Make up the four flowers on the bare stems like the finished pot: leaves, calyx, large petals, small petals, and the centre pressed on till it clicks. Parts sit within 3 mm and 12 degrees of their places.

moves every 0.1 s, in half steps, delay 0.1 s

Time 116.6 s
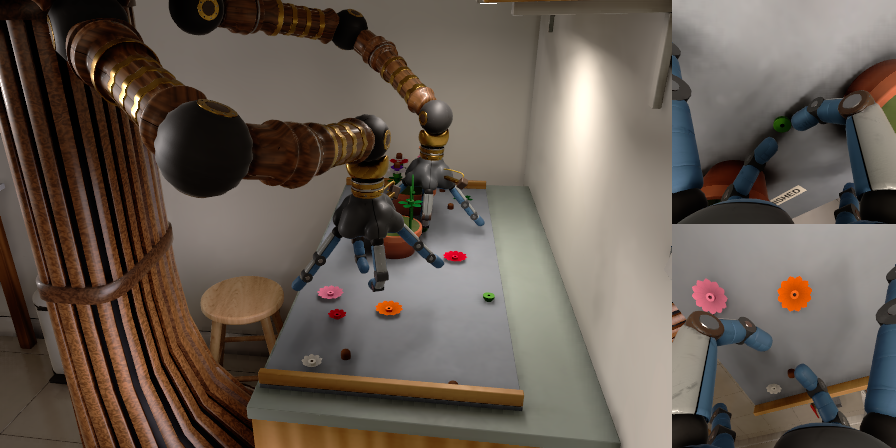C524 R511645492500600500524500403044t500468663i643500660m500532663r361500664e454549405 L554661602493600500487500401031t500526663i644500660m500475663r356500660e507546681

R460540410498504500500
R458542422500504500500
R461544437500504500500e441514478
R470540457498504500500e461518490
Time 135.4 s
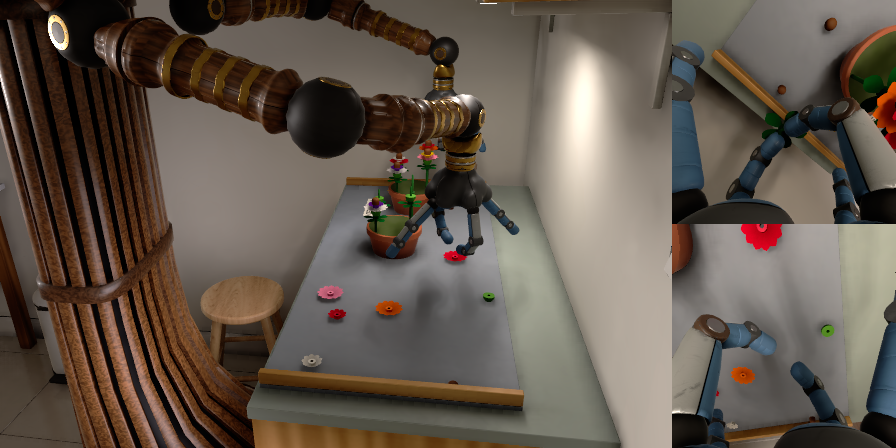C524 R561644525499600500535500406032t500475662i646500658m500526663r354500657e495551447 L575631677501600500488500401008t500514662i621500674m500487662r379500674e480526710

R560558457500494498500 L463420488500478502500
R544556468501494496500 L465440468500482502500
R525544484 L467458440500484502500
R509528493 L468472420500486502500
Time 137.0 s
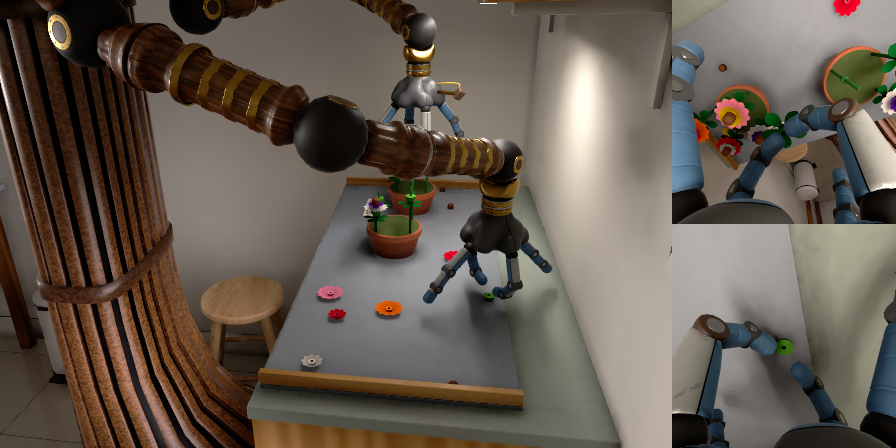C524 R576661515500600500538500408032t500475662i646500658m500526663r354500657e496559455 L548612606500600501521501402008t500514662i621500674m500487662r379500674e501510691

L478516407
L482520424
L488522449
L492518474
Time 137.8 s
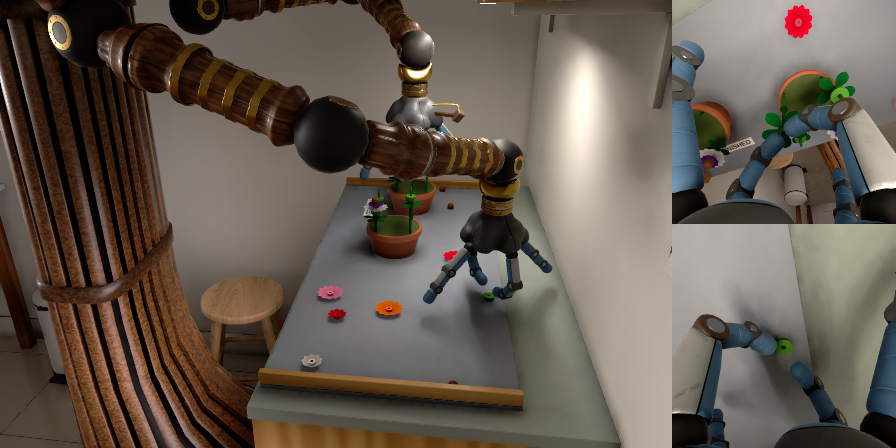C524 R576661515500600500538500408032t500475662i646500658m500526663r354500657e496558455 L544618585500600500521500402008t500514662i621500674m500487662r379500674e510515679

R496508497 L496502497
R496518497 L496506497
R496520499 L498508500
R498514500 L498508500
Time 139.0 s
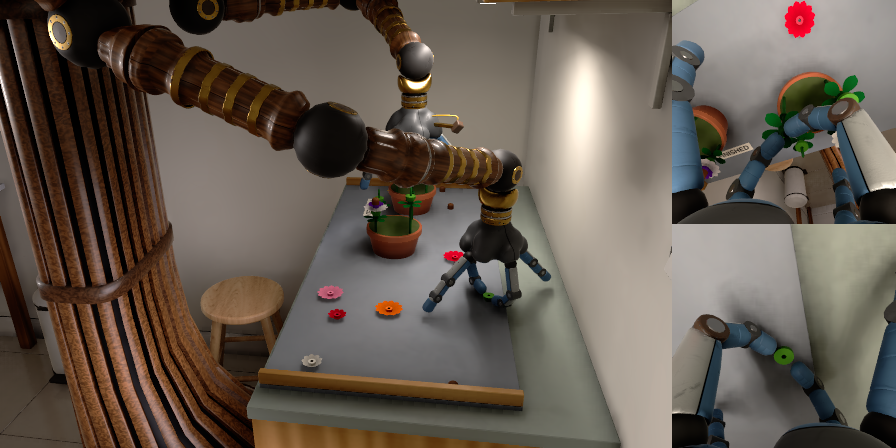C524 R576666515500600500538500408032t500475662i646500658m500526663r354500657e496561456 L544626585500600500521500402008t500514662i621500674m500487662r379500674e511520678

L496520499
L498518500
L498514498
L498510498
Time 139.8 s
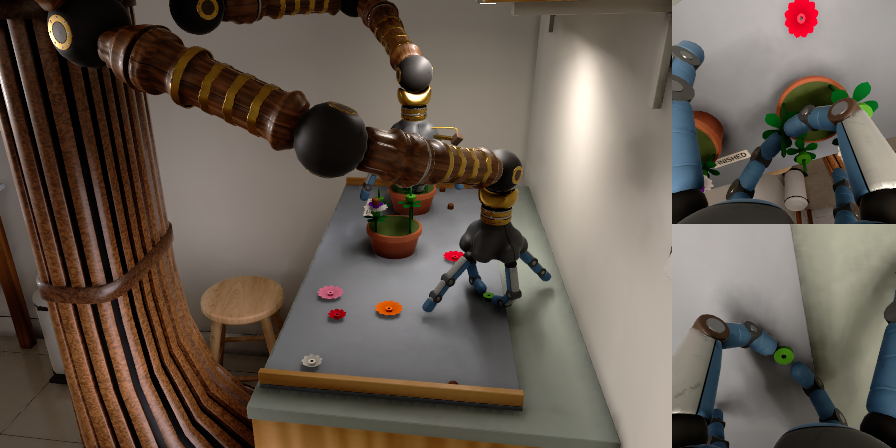C524 R576666515500600500538500408032t500475662i646500658m500526663r354500657e496561456 L544632585500600500521500402008t500514662i621500674m499486662r379500674e512523677

R496504497 Lt500500499m500501500
Rt500505500m500495500 Lt500501500m500499500
R498498500t500504500m500495500 L496496499t500502500m500498500
Rt500504500m500495500 L496484499t500503500m500497499
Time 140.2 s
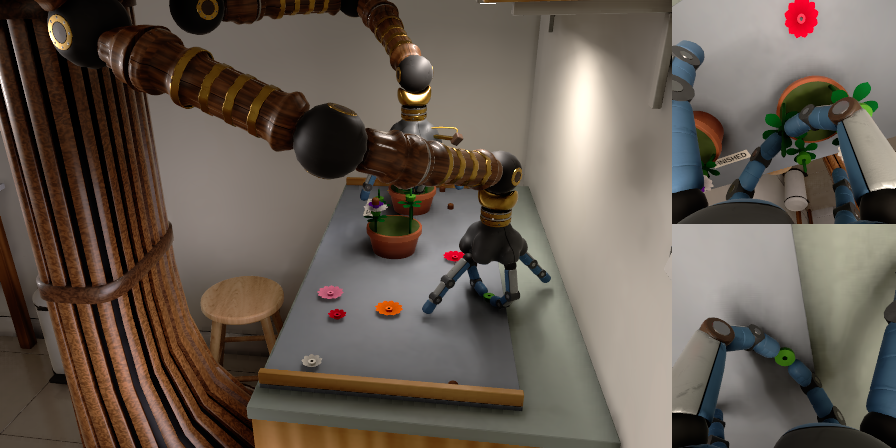C524 R576667514500600500538500408020t500480663i646500658m500520663r354500657e496561456 L544632585501600500521500402011t500515662i621500674m499485663r379500674e512523677

Rt500500499m500499499 L498468500t500503500m500497500
Rt500502498i497500502m500496497r502500503 L498446500t500508500i511500494m500492500r489500494
Ri493500506m500495496r506500505 L499428504t500513501i515500491m501487501r486500492
Rt500503498i492500506r508500506 L504418515502498502500t500515503i515500490m501483503r485500491e487464516
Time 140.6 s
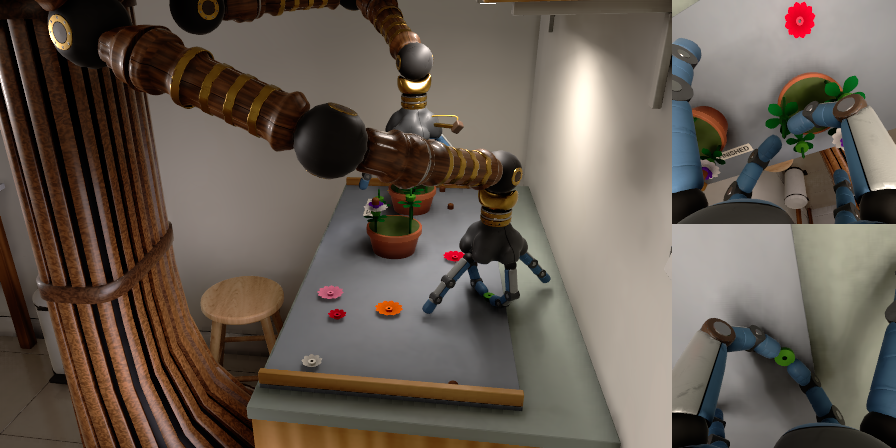C524 R576667514500600500538500408019t500481662i643500660m500519663r356500659e496561456 L544621586501600500521500402027t500524662i630500669m499477662r370500669e510516679

Rt500503498i492500506r508500506 L509418530502496502500t500513506i512500492m501485507r487500491e480464525
R498488500i492500506r508500506 L515438555500494500500i509500494r490500492e470468536
R496474501i492500505r508500505 L518460580500492500500i507500495m500495503r493500494
R487454504500498500500i492500505r508500505e500488488 L517474596500492500500i504500496
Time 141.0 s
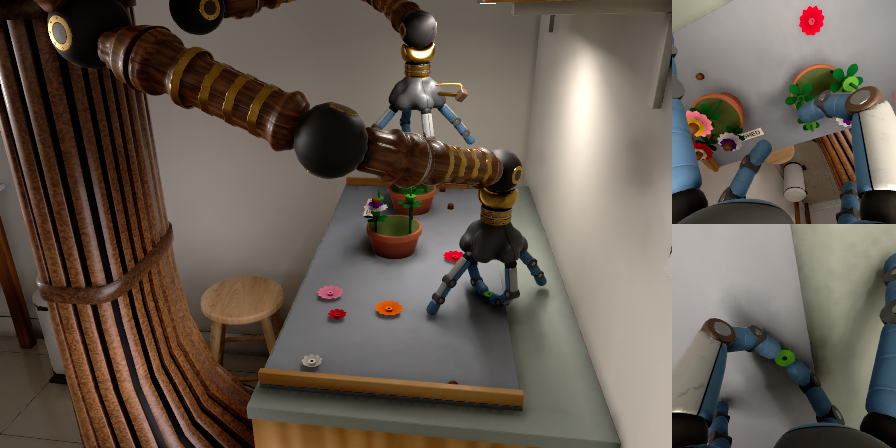C524 R576664514500600500538500408019t500481662i633500668m500519662r367500667e496560455 L548607597501600500525500403055t500537668i643500660m500463669r356500659e503508688

R472436508500494500500i492500505r507500505 L514480602500492500500
R451428516500490500500i492500504r505500503 L512484603r499500499
R431428527500486500500i493500504r506500504 L512488603502496500500
R421434538500482502500r506500503 L514498603502496500500
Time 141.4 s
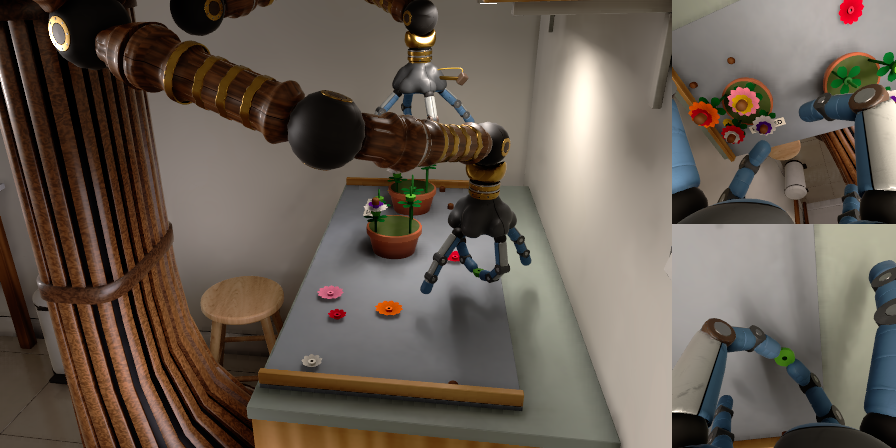C524 R566649519501600500545499411019t500481662i623500673m500519662r375500672e494553446 L551604621500600500529500404056t500537668i645500658m500462669r355500658e489506701

R423438548500482502500 L514508600502494500500t500501501i501500500
R434442560500480502500 L514516589502494500500
R442444572499480504500e518482525 L512518575500494500500
R451442579499480504500 L509516548
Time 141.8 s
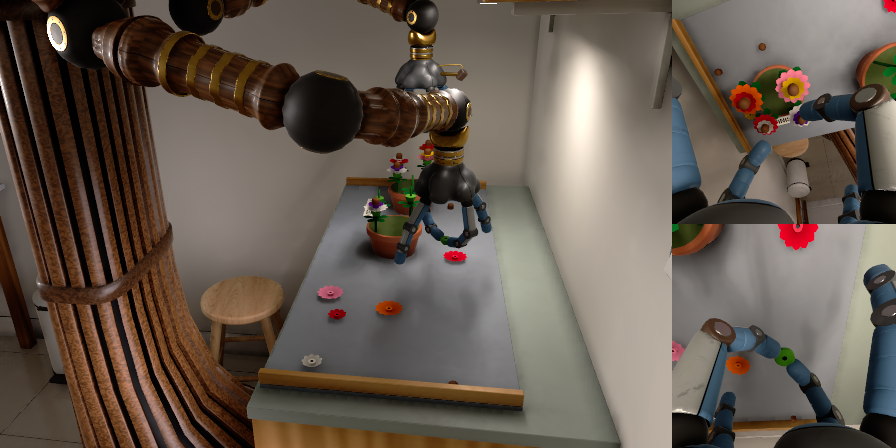C524 R553638530501600500556499417019t500481662i621500675m500519662r379500674e494548444 L555606639500600500533500406057t500538669i647500657m500462669r354500658e482507708

R460440585500480502500 L502514525502496498500
R468438584502482502500 L499506508
R473436583502484502500
R478440586500484500500
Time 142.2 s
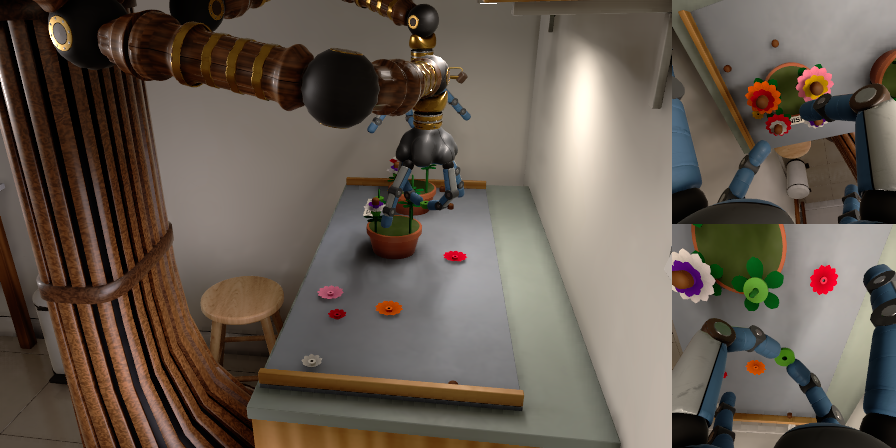C524 R545623551500600500569500427019t500481662i621500675m500519662r379500674e502540456 L556609645500600500535500406057t500538669i646500657m500462669r354500658e479509710

R483450592500484500500
R492466602500484500500
R496482603500484500500e525502599
R499496593502484500500
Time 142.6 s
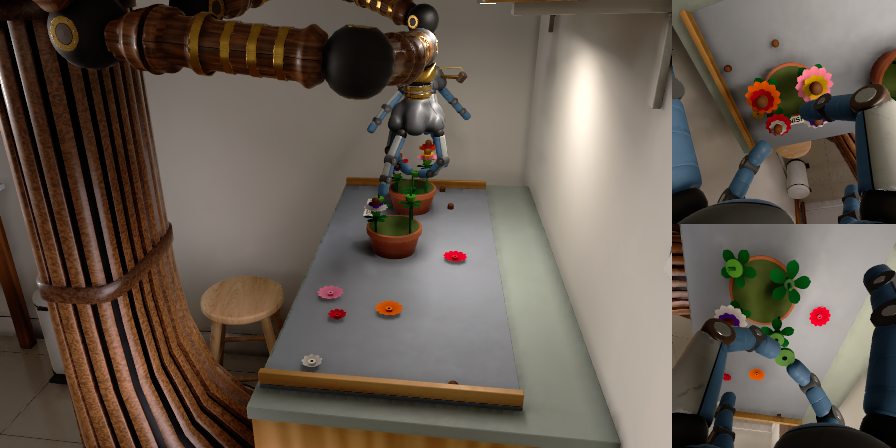C524 R543615573500600499577499436019t500481662i621500675m500519662r379500674e508536476 L556609645500600500535500406057t500538669i646500657m500462669r354500658e479509710

R500508577502488500500
R500514549502492498500
R498516522
R497510504
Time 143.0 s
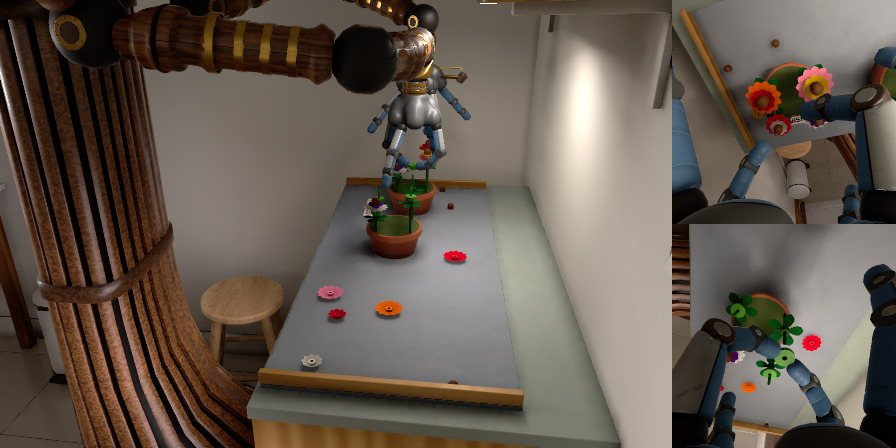C524 R544618586500600500581500442019t500481662i621500675m500519662r379500674e510538487 L556609645500600500535500406057t500538669i646500657m500462669r354500658e479509710

R496502497
hold
hold
hold
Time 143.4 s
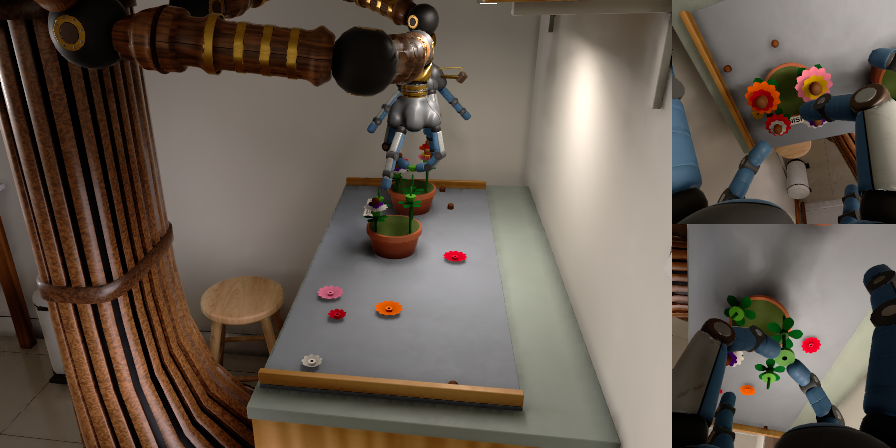C524 R544618586500600500581500442019t500481662i621500675m500519662r379500674e510538487 L556609645500600500535500406057t500538669i646500657m500462669r354500658e479509710

hold
R496502497
R496506497
R496508497
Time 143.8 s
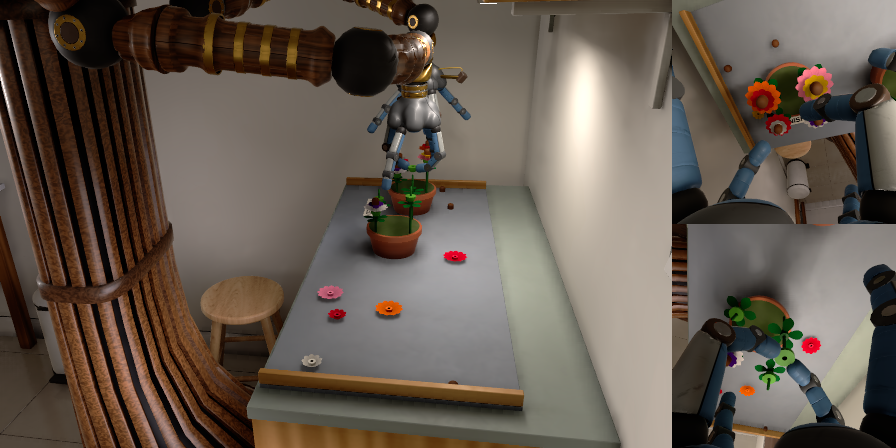C524 R544619586500600500581500442019t500481662i621500675m500519662r379500674e510539487 L556609645500600500535500406057t500538669i646500657m500462669r354500658e479509710

R496508497
R496506497
R498506498m501496498
R498510498
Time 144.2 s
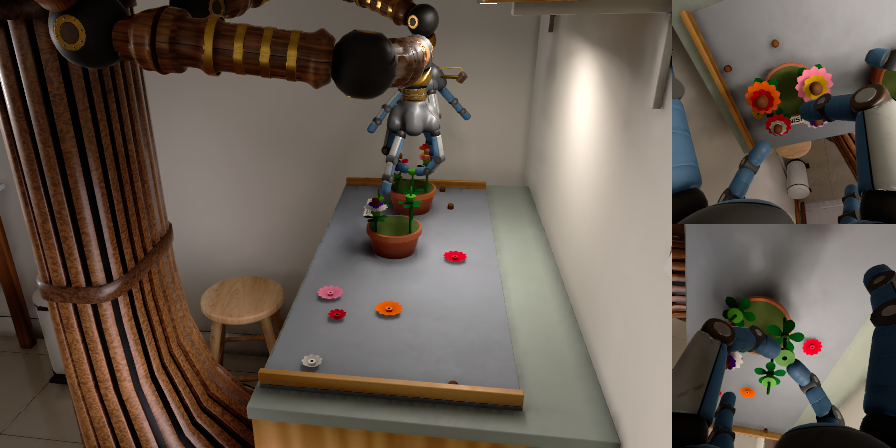C524 R544621585500600500581500442019t500481662i621500675m500519662r379500674e509540487 L556609645500600500535500406057t500538669i646500657m500462669r354500658e479509710

R498514500
R498518500
R496520497
R496520497
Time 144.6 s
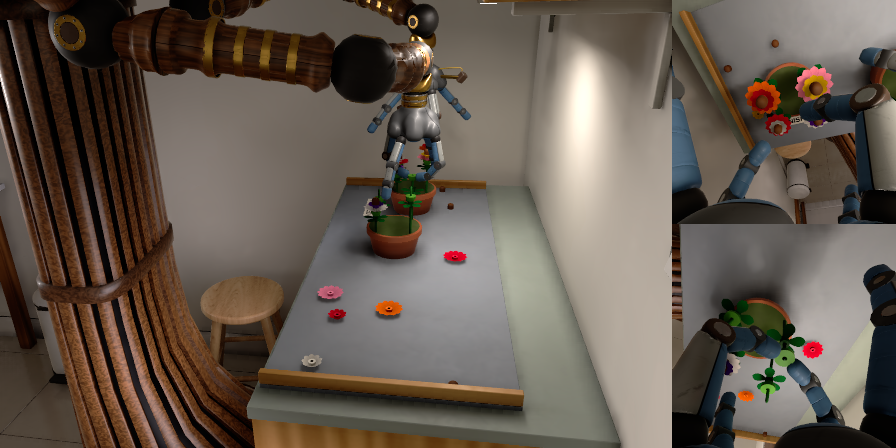C524 R544625586500600500581500442019t500481662i621500675m500519663r379500674e509541487 L556609645500600500535500406057t500538669i646500657m500462669r354500658e479509710

R498520498
R498516498
R496510497
hold
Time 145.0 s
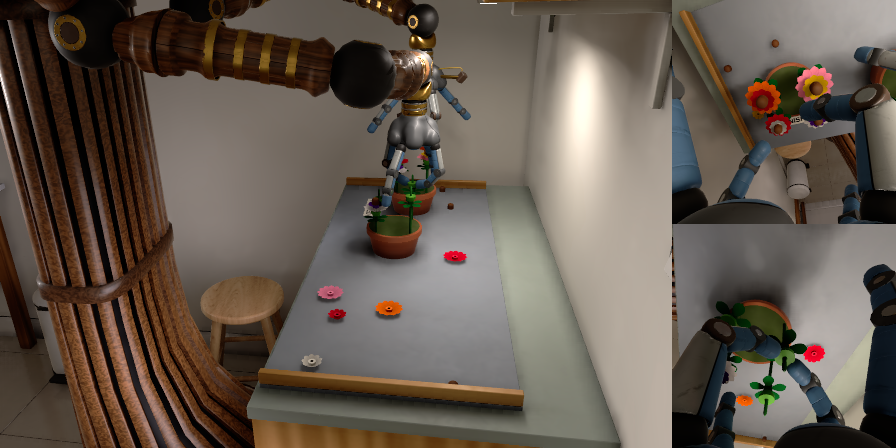C524 R544629585500600500581500442019t500481662i621500675m500519663r379500674e509544488 L556609645500600500535500406057t500538669i646500657m500462669r354500658e479509710

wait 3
R498498500
Rm500497498
Rt500501500m500499500
Rt500499500m500501500
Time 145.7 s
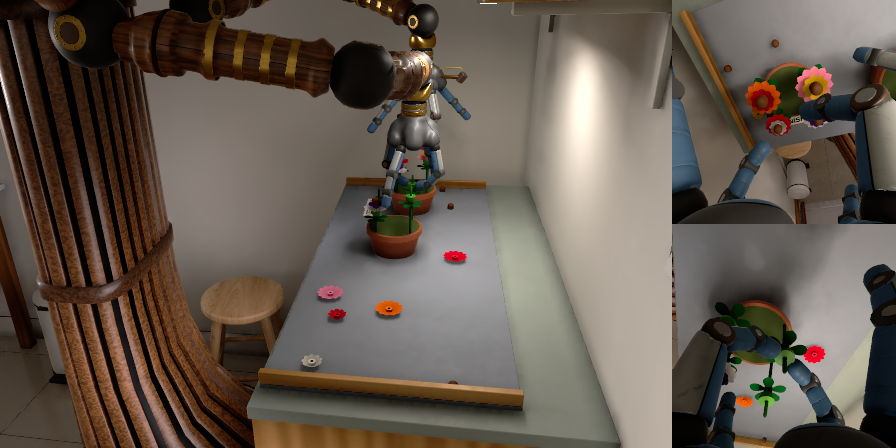C524 R544629586500600500581500442020t500481663i621500675m500520663r379500674e509544488 L556609645500600500535500406057t500538669i646500657m500462669r354500658e479509710

Rt500498500m500501500
R498496498t500498500m500502500
R498484498t500497500m500502500
R495470495t500495500i505500498m500506500r495500498 L497498495
R479458482500496500500t500490500i514500491m500510500r487500492 L495498483500504500500
R463454466500494500500i516500489r482500489 L491496466500508500500
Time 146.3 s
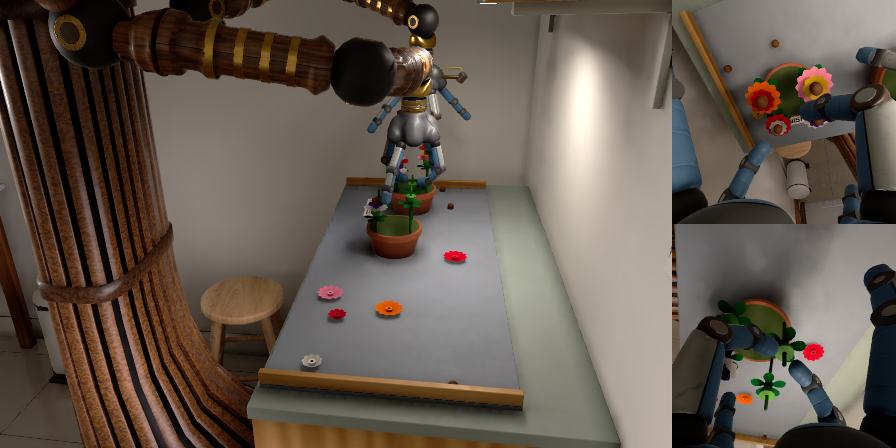C524 R543625585500600500581500442030t500475662i624500673m500524663r376500673e509541485 L556609644500600500535500406057t500538669i646500657m500462669r354500658e480509710

R446462443500492500500i515500489r485500490 L486494437500514500500
R433476424500490502500i511500492r489500492 L479492414500518500500
R428488416500490502500i507500495r495500495e480504420 L478490399500522500500
R433496414500492502500i505500496r495500496 L478490395500524500500
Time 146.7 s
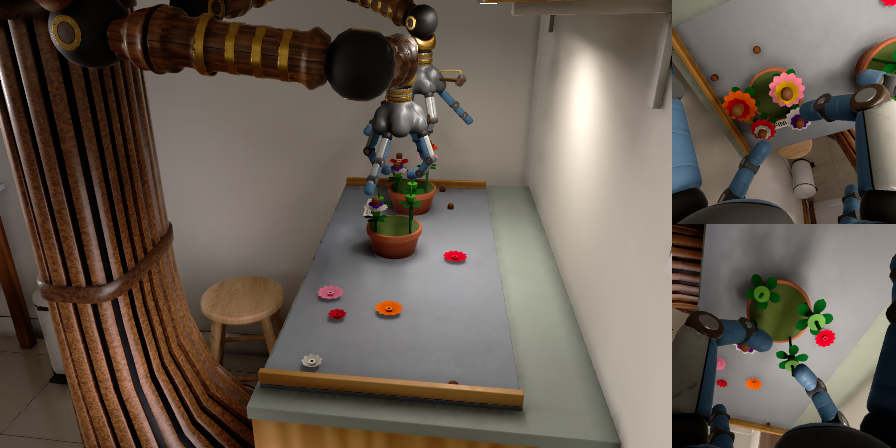C524 R533618574501600500585500447043t500469662i641500662m500531663r359500662e507538473 L553608632500600500526500403057t500538669i646500657m500462669r354500658e485508706

R439506411500494502500r495500496 L480490396500524500500
R446510406498494502500r497500497 L482490398500522500500
R452516405i501500499r497500497 L482490396500522500500
R457520404e453510412 L483490394500522500500
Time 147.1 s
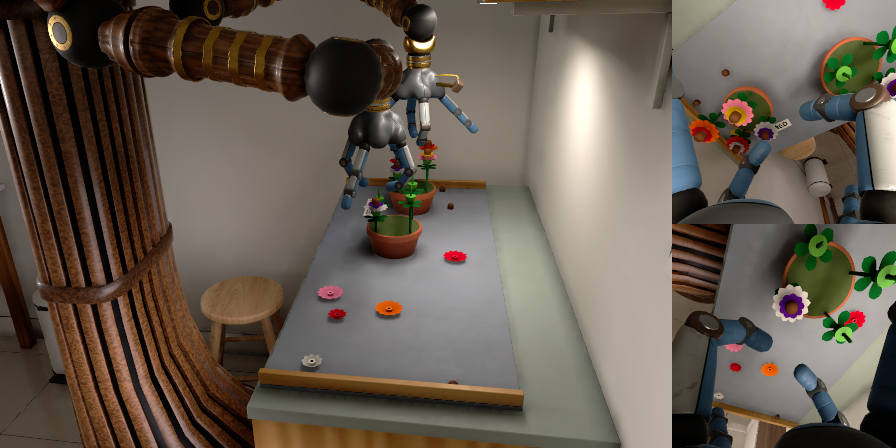C524 R518619552501600500588499452043t500469662i645500658m500531663r356500659e498538447 L548606606500600500506500400057t500538669i646500657m500462669r354500658e500508691

R459524400e447516415 L481490394500520500500
R461526401 L481490394498520500500
R461530403 L481492394498518500500
R463532405 L482496398500514500500
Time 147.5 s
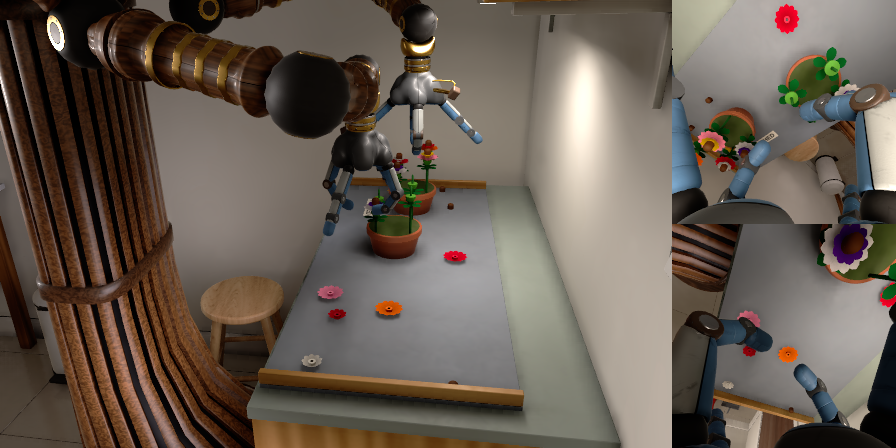C524 R509625531501600500588500452043t500469662i646500657m500531663r354500658e484540428 L545605583500600500490500401057t500538669i646500657m500462669r354500658e512508675

R462532407 L487510407500510500500
R463532405500502500500e422508429 L495526420
R464534407e416510430 L504550450498492500500
R464536409500502502500e419502438 L511570482498482500500
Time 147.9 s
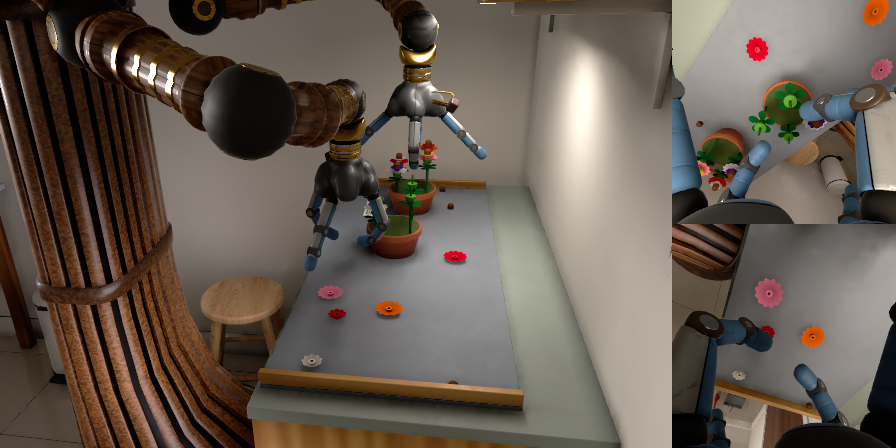C524 R502632512501600500587500451043t500469662i646500657m500531663r354500658e471541415 L543607565500600501484501401057t500538669i646500657m500462669r354500658e519511663

R464538411498502502500e420500445 L525584498498478500500
R464538409498504500500e413500448 L542588501498474500500
R466538409e411498451 L553586496498472498500
R468540410500504500500 L558580491498470498500
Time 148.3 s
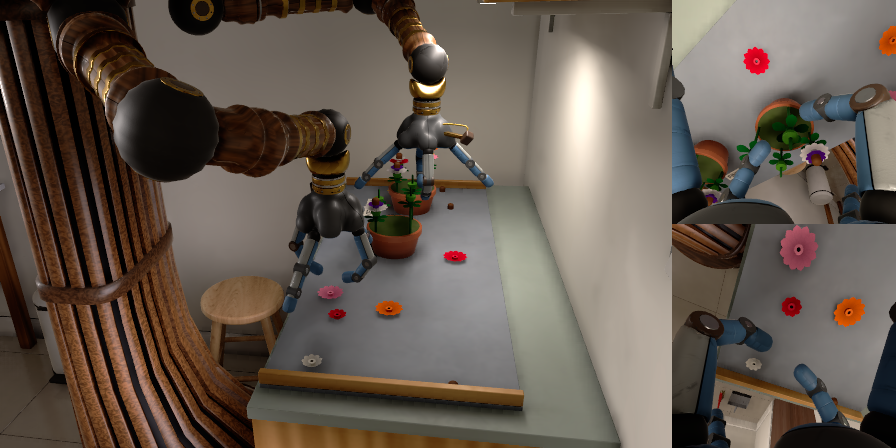C524 R494641491500600500586500450043t500469662i646500657m500531663r354500658e451541401 L549625562499600500500500400057t500538669i646500657m500462669r354500658e522522657

R470546410498506502500 L554572492500466498500
R471550414498508502500 L547564495500464498500
R475552431e440512482 L540562500498464498500
R480550450500504500500e455520491 L533562507498466498500e499556484
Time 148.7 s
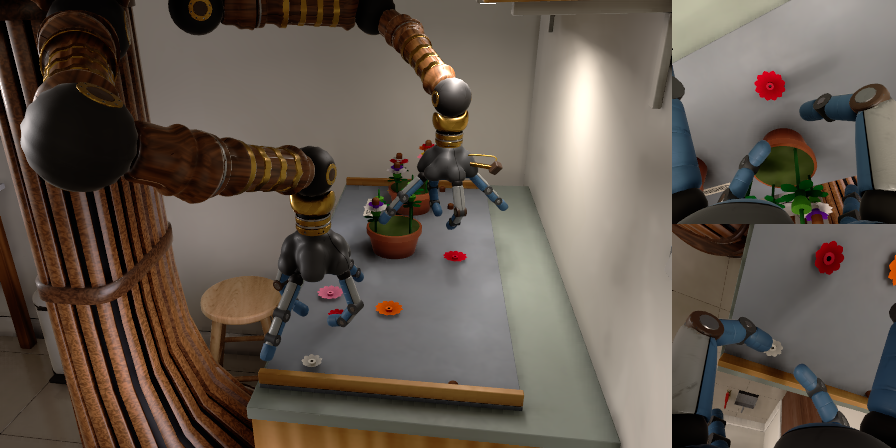C524 R488651471500600500584500446043t500469662i646500657m500531663r354500658e432540393 L561642559499600501525501403057t500538669i646500657m500462669r354500658e524534649

R490538474e478520497 L524566512500472498500
R495524491 L516566515500478498500
R498512500 L508548511499488496500
L501530506498496498500
